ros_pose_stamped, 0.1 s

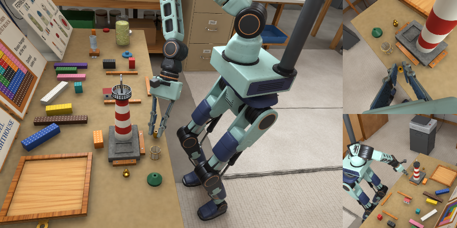R 421 152 35, 31 38 -87, 78 -62 1, 19. Camera 643 755 644, -32 -70 -64, -94 34 9
pose: {position: {x: 0.4210, y: 0.1522, z: 0.0349}, orientation: {x: -0.872, y: -0.420, z: -0.229, w: 0.106}}
gripper: {position: 0.0188}

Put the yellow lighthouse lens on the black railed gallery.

pose: {position: {x: 0.4215, y: 0.1513, z: 0.0419}, orientation: {x: -0.872, y: -0.420, z: -0.229, w: 0.106}}
gripper: {position: 0.0098}
